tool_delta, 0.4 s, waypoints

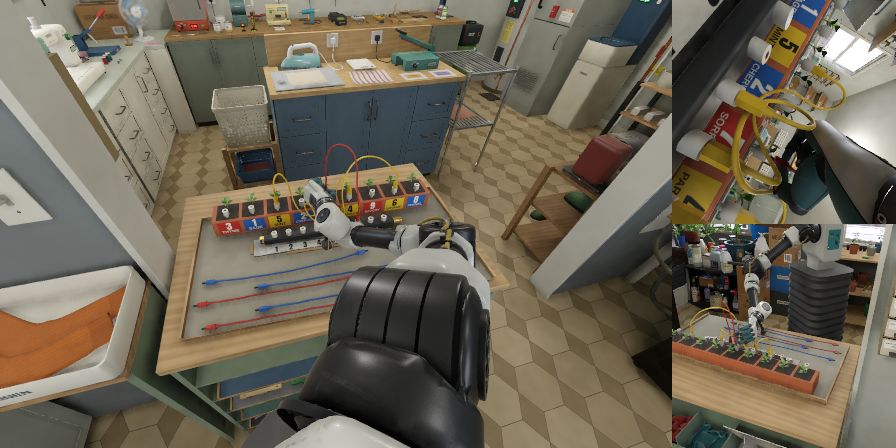R -32 569 729, 39 21 90, -92 -1 40, 2, tips 17 34 106, 18 57 108, 7 45 63, -10 44 56, -22 42 50. Base. Head -66 45. Camera 704, 0 71 70, 100 0 0

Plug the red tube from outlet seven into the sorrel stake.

R506499498500499499498t501514492i503485491m500499500r501500500l500500500 B500500500
